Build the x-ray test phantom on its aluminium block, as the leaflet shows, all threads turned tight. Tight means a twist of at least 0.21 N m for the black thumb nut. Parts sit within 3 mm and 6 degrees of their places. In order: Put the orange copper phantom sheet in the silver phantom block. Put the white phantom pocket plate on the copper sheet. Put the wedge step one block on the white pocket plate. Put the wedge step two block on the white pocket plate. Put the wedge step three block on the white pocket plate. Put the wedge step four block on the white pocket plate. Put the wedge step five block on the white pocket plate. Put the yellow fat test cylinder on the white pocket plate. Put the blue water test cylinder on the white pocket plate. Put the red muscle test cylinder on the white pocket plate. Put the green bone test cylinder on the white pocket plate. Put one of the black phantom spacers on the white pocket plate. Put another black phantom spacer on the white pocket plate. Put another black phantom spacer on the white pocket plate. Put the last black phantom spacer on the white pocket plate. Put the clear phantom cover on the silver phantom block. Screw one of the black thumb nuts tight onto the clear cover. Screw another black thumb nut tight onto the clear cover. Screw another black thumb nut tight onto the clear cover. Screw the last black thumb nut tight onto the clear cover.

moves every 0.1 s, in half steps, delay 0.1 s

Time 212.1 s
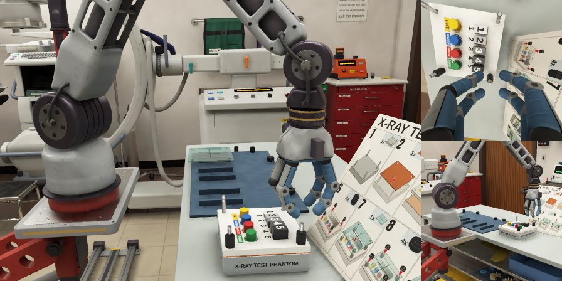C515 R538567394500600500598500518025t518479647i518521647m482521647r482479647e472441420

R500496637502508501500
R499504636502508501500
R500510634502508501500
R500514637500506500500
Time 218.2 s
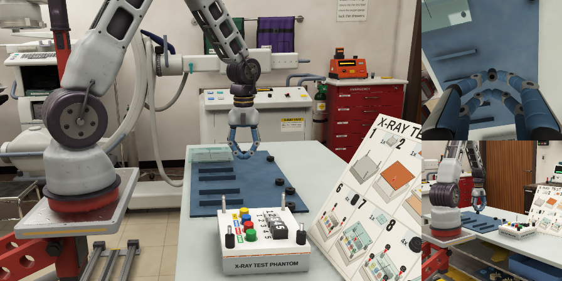C515 R522576495501600501599500486011t518488647i518515647m482506644r482495644e469442467

R468482362
R467482363499502502500
R467482363
R467480363
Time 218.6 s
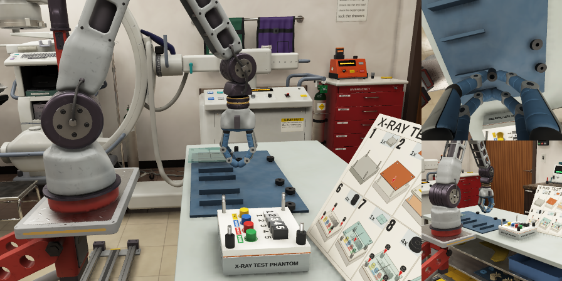C515 R515572467500600501599500486011t518488647i518515647m482506644r482495644e461435452

R468480362
R468480362
R470482363
R471486371
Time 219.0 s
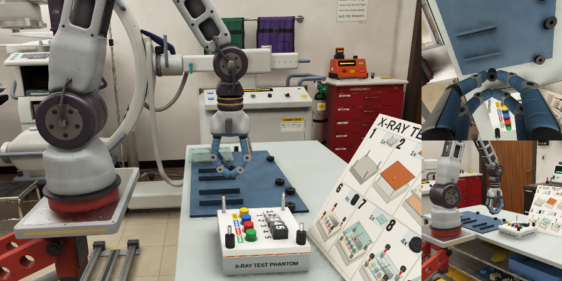C515 R508568439500600502599500485011t518488647i518515647m482506644r482495644e452430440

R474490384497502500500
R479500410
R486510438
R495512466
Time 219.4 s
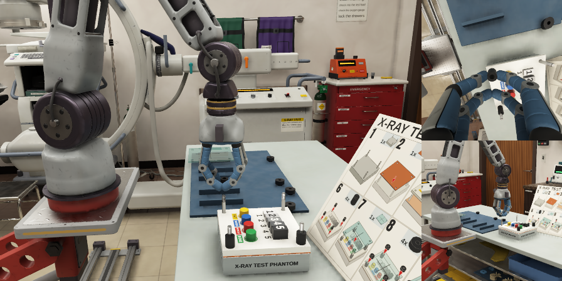C515 R503567418500600501599500485011t518488647i518515647m482506644r482495644e446429433

R500508487
hold
hold
hold
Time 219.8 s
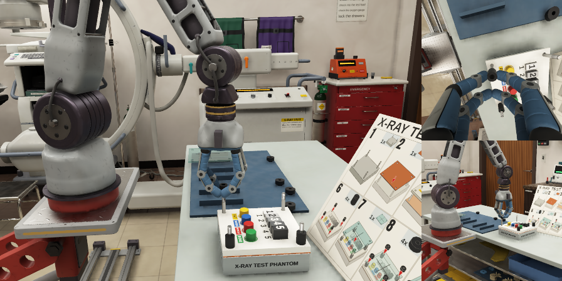C515 R502568415500600501599500485011t518488647i518515647m482506644r482495644e448430431

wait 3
R502502501
R500506503
R499508502
R500510500
